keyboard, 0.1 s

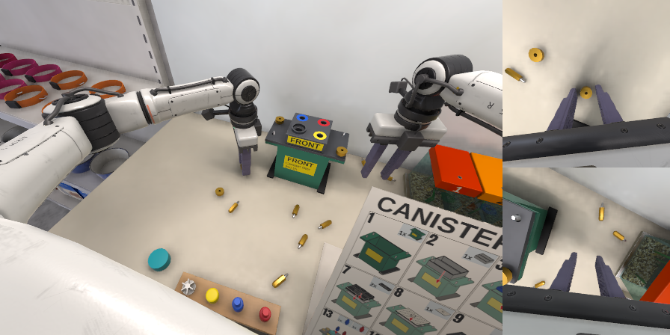R 325 431 361, 0 100 0, 99 0 -12, 39. L -20 494 444, 0 100 0, -21 0 98, 40. Base. Head 23 49. Camera 509, 0 75 66, 100 0 0

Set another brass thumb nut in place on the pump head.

L> x40
